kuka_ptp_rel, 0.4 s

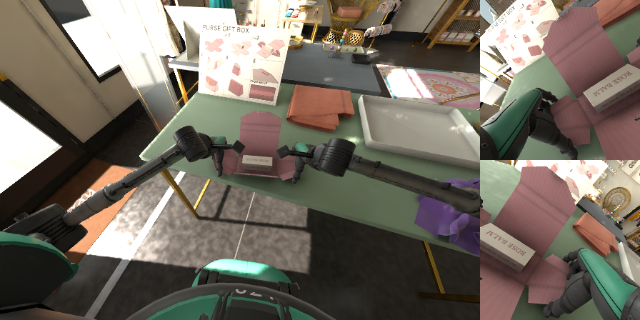R joints 64 55 -78 123 29 -69 76, 475 -122 817, 2 8 -100, 100 0 2, 63, tips 14 -6 124, 15 101 125, 6 44 73, -10 40 65, -21 39 59. L joints 31 42 -42 123 21 -80 54, 474 124 818, 1 -8 -100, -100 0 -1, 66, tips 15 9 123, 15 -100 125, 6 -44 73, -10 -40 65, -22 -39 59. Torso joints 226. Base. Camera 142 11 1268, 60 9 -80, 13 -99 -2

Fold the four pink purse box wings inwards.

R: PTP_REL {A1 0.01, A2 0.33, A3 0.28, A4 0.17, A5 0.49, A6 0.40, A7 -0.05}
R: GRIP(60.6)
R: SET_middle({middle_x 0.0, middle_y 0.0, middle_z -1.2})
R: SET_ring({ring_x 0.0, ring_y -0.8, ring_z -1.0})
R: SET_little({little_x -0.4, little_y 1.0, little_z -1.0})
L: PTP_REL {A1 -0.12, A2 0.36, A3 0.46, A4 0.19, A5 0.80, A6 0.61, A7 -0.37}
L: GRIP(50.5)
L: SET_middle({middle_x 0.0, middle_y -0.1, middle_z -1.3})
L: SET_ring({ring_x 0.0, ring_y 0.0, ring_z -0.9})
